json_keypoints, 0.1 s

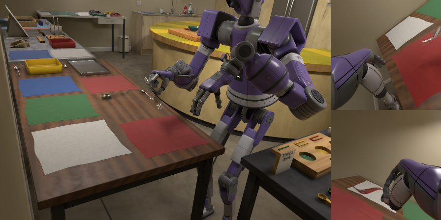R 535 -31 1018, 65 26 -71, 73 2 68, 0, tips 18 39 107, 19 53 108, 6 44 65, -10 43 57. L 473 223 1044, 0 0 -100, -100 8 0, 96, tips 15 12 123, 21 -106 124, 4 -106 125, -13 -107 122. Base. Camera 1109 815 1409, -55 -72 -41, -81 58 8
{"right": {"points": [456.7, -63.0, 1103.0, 527.5, -31.5, 1010.9, 542.2, -31.2, 1024.4], "thumb": [17.8, 39.4, 106.8], "index": [19.1, 53.1, 107.8], "middle": [6.4, 44.4, 64.8], "ring": [-10.1, 42.6, 56.9]}, "left": {"points": [472.0, 223.0, 1164.1, 414.7, 227.9, 1043.9, 530.3, 218.2, 1044.4], "thumb": [15.1, 12.0, 123.1], "index": [21.1, -105.7, 124.2], "middle": [4.0, -106.2, 125.3], "ring": [-12.5, -106.9, 121.6]}, "base": [0.0, 0.0, 0.000]}

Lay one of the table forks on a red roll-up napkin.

{"right": {"points": [463.4, -50.3, 1091.0, 525.6, -12.2, 995.2, 541.2, -11.3, 1007.8], "thumb": [18.5, 44.0, 104.6], "index": [19.8, 49.4, 105.4], "middle": [6.4, 44.5, 64.8], "ring": [-10.0, 42.7, 56.8]}, "left": {"points": [472.6, 227.1, 1163.7, 415.3, 231.9, 1043.4, 530.9, 222.3, 1043.9]}, "base": [0.0, -0.2, 0.000]}
